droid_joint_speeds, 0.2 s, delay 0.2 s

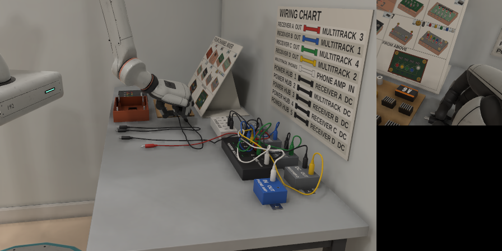R joints -42 47 122 161 47 -159, 463 452 23, -3 44 -90, 91 37 15, 0, tips 25 53 155, 27 79 157, 9 62 96, -14 59 85, -31 58 77. Torso joints 589. Base. Camera 754 -726 422, -20 92 -34, 98 21 0

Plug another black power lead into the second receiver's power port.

[0.20, -0.29, -0.20, -0.25, -0.55, 0.41, 1.00, 0.000, 0.000, 0.000, 0.000, 0.000, 0.000, 0.000, 0.005, -0.013, 0.001, 0.005, -0.005, -0.004, 0.003, -0.005, 0.000, 0.000, 0.000, 0.00]
